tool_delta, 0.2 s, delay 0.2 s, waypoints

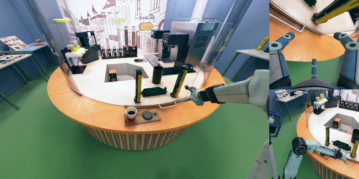R 403 454 479, 9 74 66, 94 -28 18, 116, tips 0 -66 147, 57 33 147, -57 34 147. Base. Camera 612, 0 62 79, 100 0 0

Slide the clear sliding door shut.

R514610543524508475501t500499500i500500500m500500500 B500500500
